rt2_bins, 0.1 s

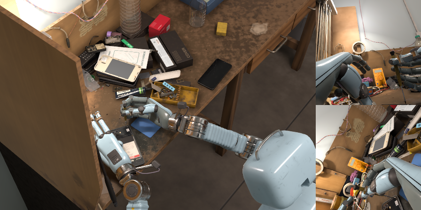R 781 1 859, 48 87 11, 85 -43 -31, 4, tips 17 76 127, 24 94 124, 7 100 128, -11 108 123, -28 111 106. L 791 80 822, 59 -55 -60, -73 -6 -68, 108, tips 15 -30 126, 25 -155 128, 6 -155 127, -9 -63 72, -21 -61 62. Camera 79 683 2145, 39 -47 -79, -77 -64 0

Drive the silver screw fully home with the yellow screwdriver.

0 128 129 128 127 129 150 255 128 128 128 128 128 128 128 128 128 128 128 128 128 128 128 128 128 128 128 128 128 0 128 128 128 128 128 128 128 128 128 128 128 128 128 128 128
